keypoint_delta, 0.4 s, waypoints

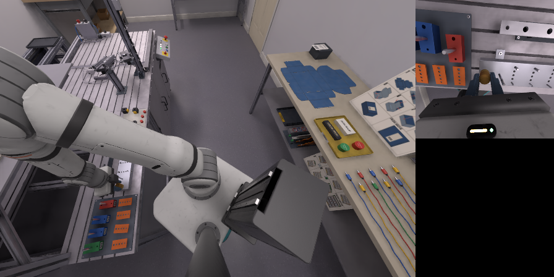R -424 681 123, 0 100 0, -29 0 96, 24. Base. Camera 734, 0 87 49, 100 0 0

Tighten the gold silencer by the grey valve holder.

R500499500499500485500500516 B500500500
